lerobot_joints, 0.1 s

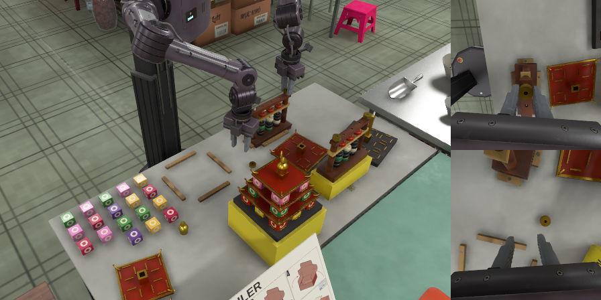R joints 103 46 -127 101 -61 3 -126, 468 -252 908, 0 0 -100, 100 -1 0, 38. L joints 107 10 -118 84 -67 19 47, 510 26 992, 0 0 -100, 89 -46 0, 23. Torso joints 794. Base. Camera 933 -1152 1812, -37 64 -67, 86 50 0
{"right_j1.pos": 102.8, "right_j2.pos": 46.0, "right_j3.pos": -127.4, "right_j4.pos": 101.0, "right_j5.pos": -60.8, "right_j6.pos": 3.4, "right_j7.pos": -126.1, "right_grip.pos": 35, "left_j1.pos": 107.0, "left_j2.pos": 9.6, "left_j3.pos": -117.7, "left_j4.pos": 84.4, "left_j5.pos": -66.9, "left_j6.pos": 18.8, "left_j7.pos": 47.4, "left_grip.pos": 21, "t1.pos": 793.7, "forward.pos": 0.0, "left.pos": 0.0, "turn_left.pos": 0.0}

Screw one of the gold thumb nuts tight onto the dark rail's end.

{"right_j1.pos": 102.9, "right_j2.pos": 46.0, "right_j3.pos": -127.3, "right_j4.pos": 101.0, "right_j5.pos": -60.9, "right_j6.pos": 3.6, "right_j7.pos": -126.2, "right_grip.pos": 35, "left_j1.pos": 110.1, "left_j2.pos": 8.0, "left_j3.pos": -122.0, "left_j4.pos": 85.4, "left_j5.pos": -62.5, "left_j6.pos": 21.9, "left_j7.pos": 27.4, "left_grip.pos": 0, "t1.pos": 792.3, "forward.pos": 0.0, "left.pos": 0.0, "turn_left.pos": 0.0}
